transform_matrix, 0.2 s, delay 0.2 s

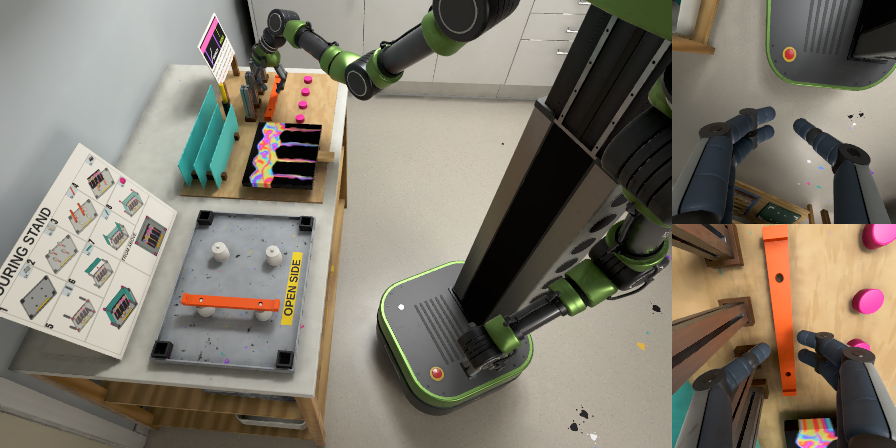R 369 -803 861, 0 0 -100, -89 45 0, 29, tips 0 -24 145, 12 23 146, -12 23 146. L 147 223 602, 5 0 -100, -100 0 -5, 20, tips 0 19 145, 12 -18 146, -12 -18 146. Base. Camera 597 399 1748, -20 -54 -82, -93 37 -2
right matrix: -0.446 -0.895 0.001 0.369 -0.895 0.446 -0.002 -0.803 0.001 -0.001 -1.000 0.861; gripper: 0.029; thumb: 0.000 -0.024 0.145; index: 0.012 0.023 0.146; middle: -0.012 0.023 0.146
left matrix: 0.000 -0.999 0.045 0.147 -1.000 0.000 0.001 0.223 -0.001 -0.045 -0.999 0.602; gripper: 0.020; thumb: 0.000 0.019 0.145; index: 0.012 -0.018 0.146; middle: -0.012 -0.018 0.146
base: 0.000 0.000 0.000

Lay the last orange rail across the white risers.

right matrix: -0.446 -0.895 0.001 0.368 -0.895 0.446 -0.002 -0.803 0.001 -0.001 -1.000 0.828; gripper: 0.025; thumb: 0.000 -0.020 0.145; index: 0.012 0.019 0.146; middle: -0.012 0.019 0.146
left thumb: 0.000 0.020 0.146; index: 0.012 -0.018 0.147; middle: -0.012 -0.018 0.147
